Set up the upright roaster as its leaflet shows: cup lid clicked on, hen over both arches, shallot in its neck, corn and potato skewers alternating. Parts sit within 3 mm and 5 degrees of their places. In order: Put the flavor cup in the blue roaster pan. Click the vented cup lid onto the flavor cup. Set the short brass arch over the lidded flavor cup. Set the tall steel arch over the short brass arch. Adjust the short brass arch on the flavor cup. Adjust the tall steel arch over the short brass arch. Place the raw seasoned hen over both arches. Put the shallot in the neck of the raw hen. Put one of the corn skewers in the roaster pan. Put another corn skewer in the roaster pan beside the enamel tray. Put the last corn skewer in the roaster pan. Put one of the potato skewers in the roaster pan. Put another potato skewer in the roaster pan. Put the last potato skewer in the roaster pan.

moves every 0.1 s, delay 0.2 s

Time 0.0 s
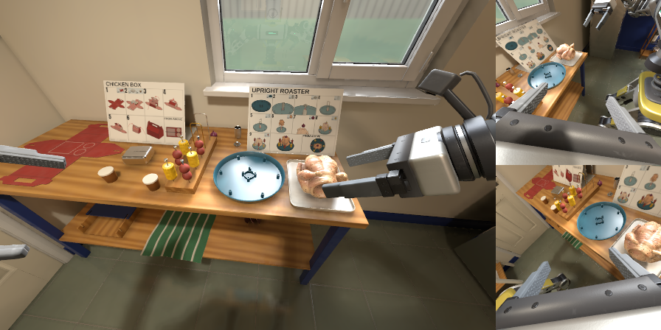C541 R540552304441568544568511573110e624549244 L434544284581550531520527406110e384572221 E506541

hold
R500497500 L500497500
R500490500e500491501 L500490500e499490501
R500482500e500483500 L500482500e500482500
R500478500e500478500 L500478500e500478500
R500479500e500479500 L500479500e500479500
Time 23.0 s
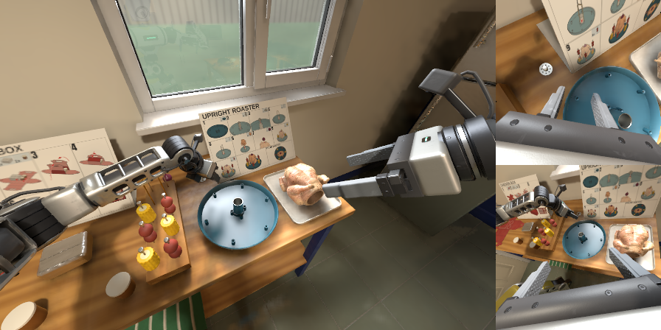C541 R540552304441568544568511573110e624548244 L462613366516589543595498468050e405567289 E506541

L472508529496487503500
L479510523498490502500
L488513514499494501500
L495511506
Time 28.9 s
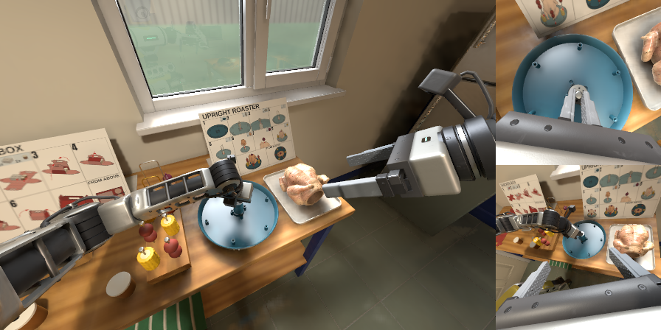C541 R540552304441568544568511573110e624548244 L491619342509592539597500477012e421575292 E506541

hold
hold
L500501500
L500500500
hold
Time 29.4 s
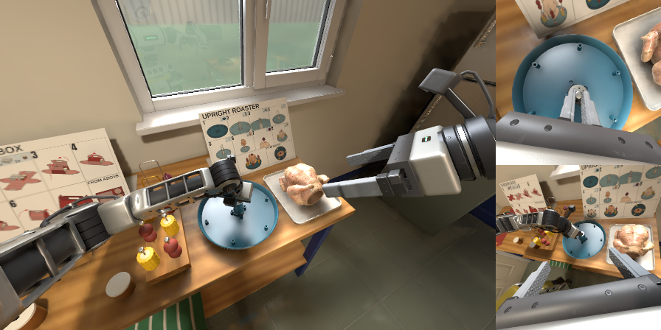C541 R540552304441568544568511573110e624548244 L491619342509592539597500477012e420575292 E506541

hold
hold
hold
L500500500500500500520
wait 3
L499496499
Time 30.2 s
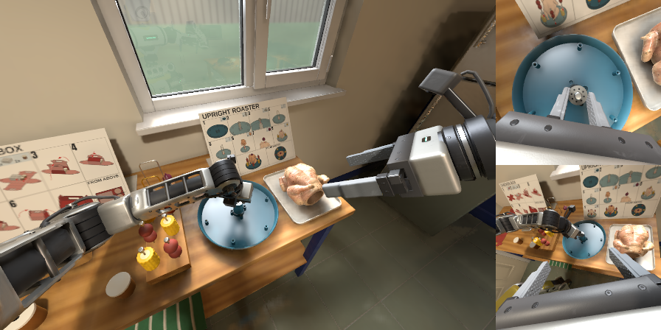C541 R540552304441568544568511573110e624548244 L491619342509592539597500477032e420575292 E506541

L498487496499500500500
L492477495500499500500
L480468496501498500500
L468466499501497500500
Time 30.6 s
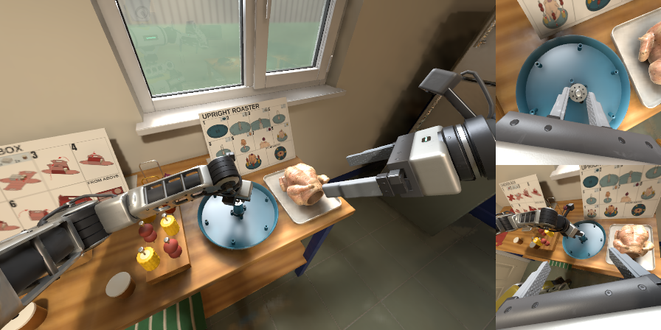C541 R540552304441568544568511573110e624548244 L489614340509592538597500478032e419574292 E506541

L458470502502496500500
L454473504502495500500
L453474505502495500500
L453473505502495500500
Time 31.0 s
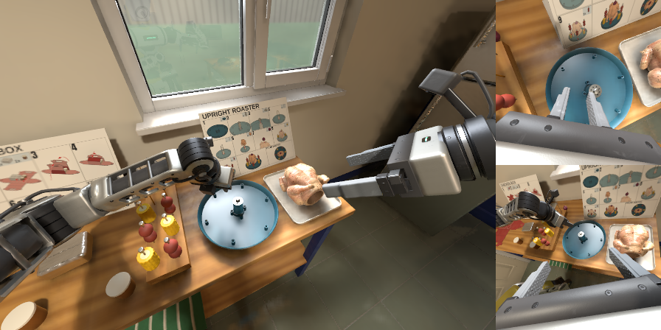C541 R540552304441568544568511573110e624548244 L472600341507591542599500484032e405567289 E506541

L452474504502495500500
L452474504502495500500
L453474504502495500500
L453474504502495500500
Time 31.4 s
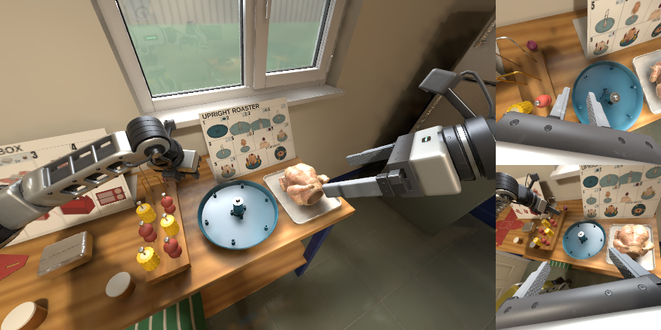C541 R540552304441568544568512573110e624548244 L451588343504589545600500491032e390558281 E506541

L453474504502495500500
L455475504502495500500
L459477504502496500500
L466481503502497500500
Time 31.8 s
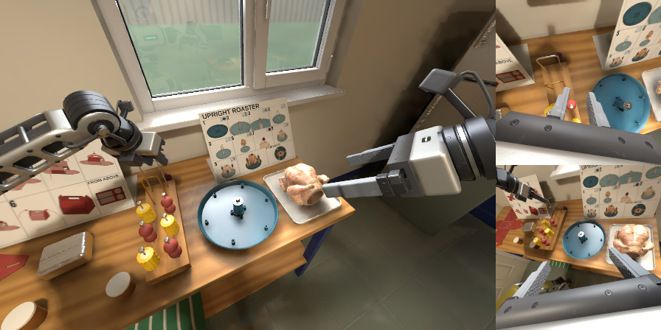C541 R540552304441568544568511573110e624548244 L430576344500588548600500499032e380547270 E506541

L476486502502497500500
L486492501
L494497500
hold
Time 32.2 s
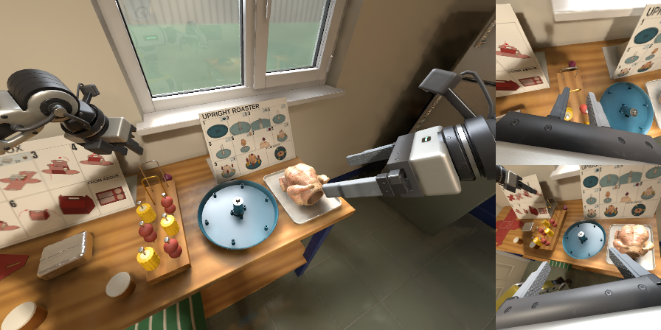C541 R540552304441568544568511573110e624548244 L419569345499586550600500503032e376542264 E506541

hold
hold
B500500505
B500500518
B500500535
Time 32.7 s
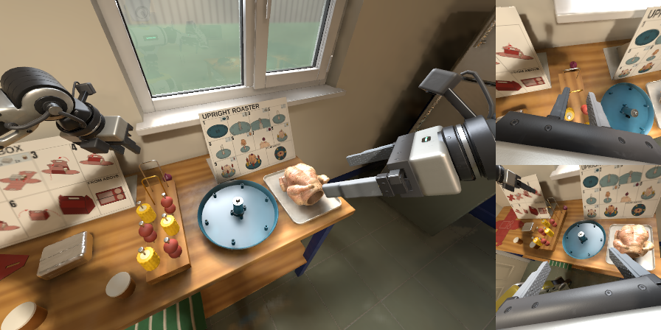C541 R540552304441568544568511573110e624548244 L419569345499586550600500503032e375542264 E506541

R499500500 L498500500 B500500550
B500500558
R499500500 B500500559
B500500554
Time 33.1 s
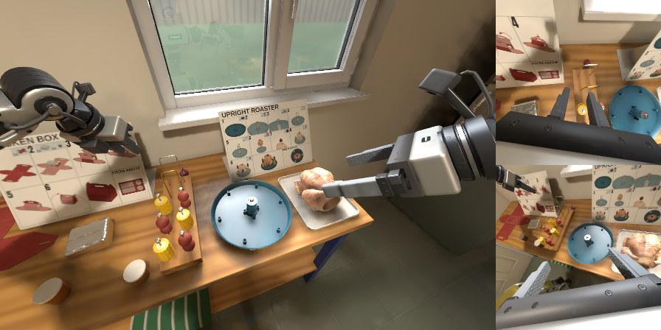C541 R540552304441568544567511573110e624548244 L418569345498586550600500503032e375541264 E506541

B500500542
B500500525
R501500500 L501500500
R502500500 L502500501
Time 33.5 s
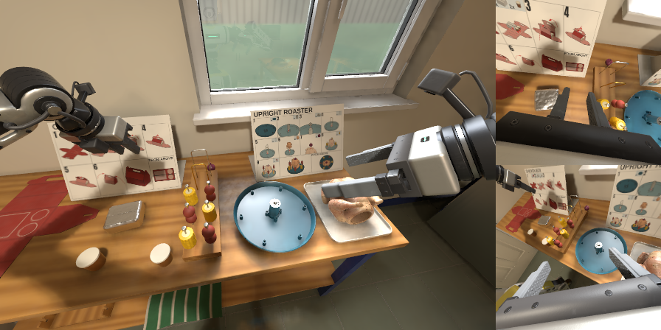C541 R539552304441568544568511573110e624548244 L418569345499586550600500503032e376541264 E506541

hold
R500500500 L500500500
hold
hold
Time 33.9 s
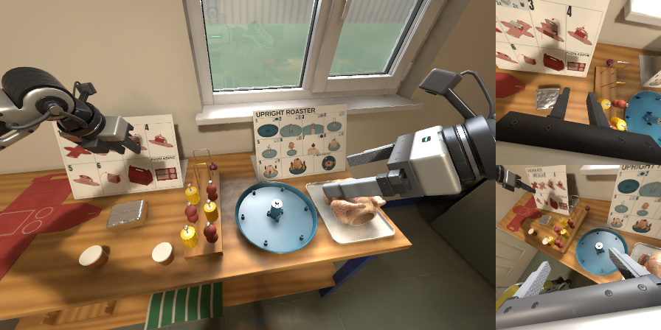C541 R540552304441568544568511573110e624548244 L419569346499586550600500503032e376542264 E506541

hold
R509502503499504499500 L509504505499499500540
R518505507498508498500 L520508510498498500540
R527508511497512498500 L530512515497498500527
R533510513496516497500 L535515518496497500500
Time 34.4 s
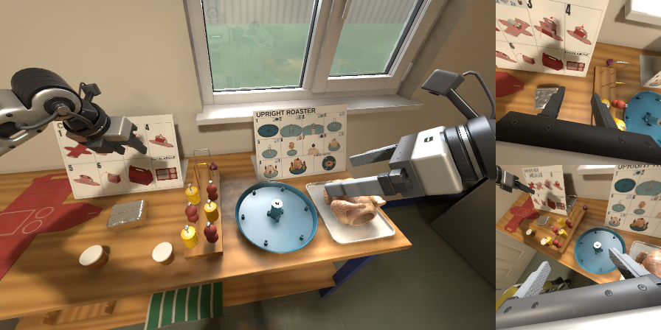C541 R544553305445570546572511568110e625547241 L423571348498587549600500504073e379545270 E506541

R536511513496517497500 L539516520495496499500
R537511513496518497500 L541517521495496499500
R538510513496518496500 L542517522495497500500
R537510513495518496500 L541517521496497500500
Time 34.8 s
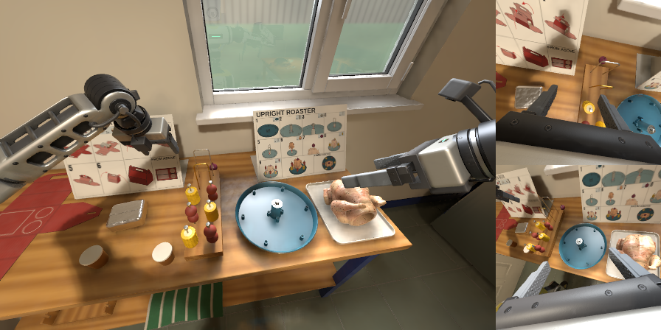C541 R559557311461575554587512547110e628542233 L440578356496591542600500510076e393554286 E506541

R537510512495518496500 L537519518496497500500
R537510512496518496500 L530520515497497499500
R537510512496517497500 L518518509
R536510511496517497500 L507516504
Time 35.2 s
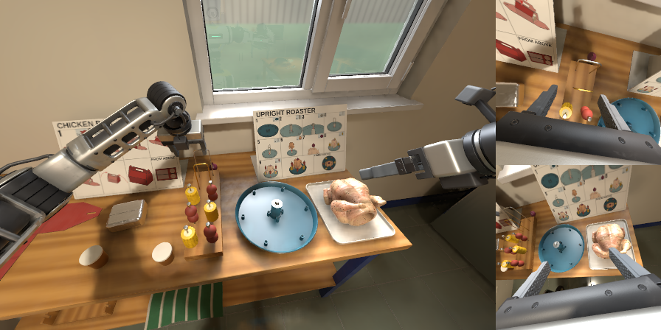C541 R576562317481580556597509520110e628540231 L456587364495593536599500514076e409557297 E506541

R536510511496518496500 L501510501500500500500
R536510512496518496500
R535510511496516496500
R531509509496514497500
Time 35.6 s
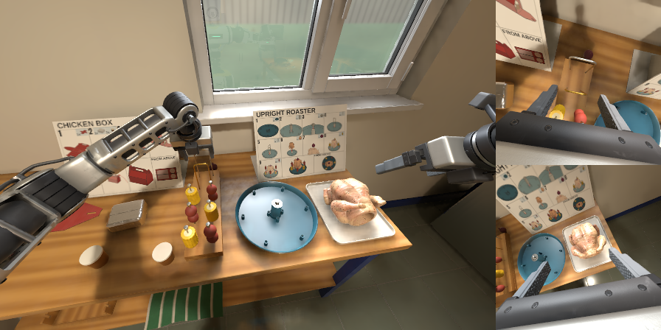C541 R592566322500584554600505493110e628542234 L458591365495593535599500515076e411559298 E506541

R523506506497511498500
R516504504498508498500
R508502502
hold
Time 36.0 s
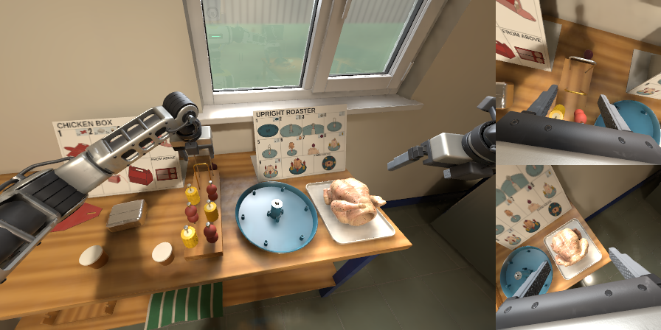C541 R603569325512587548597500476110e627544237 L458591365495593535599500515076e411559297 E506541

hold
hold
L499508501499500500500
L498517502498500500500
L498522503498500500500
